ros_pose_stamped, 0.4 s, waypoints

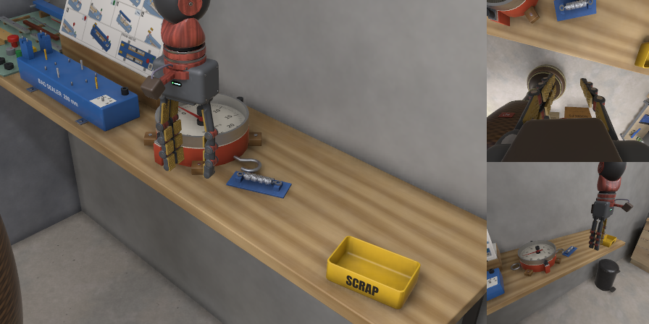R 430 -266 153, -1 -1 -100, 10 -99 1, 56. Camera -236 -845 723, 68 48 -55, 58 -82 0
pose: {position: {x: 0.4296, y: -0.2663, z: 0.1532}, orientation: {x: 0.999, y: 0.052, z: -0.005, w: 0.004}}
gripper: {position: 0.0563}

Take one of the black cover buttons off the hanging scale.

pose: {position: {x: 0.5227, y: -0.1279, z: 0.1422}, orientation: {x: 0.994, y: 0.112, z: -0.005, w: 0.001}}
gripper: {position: 0.0234}
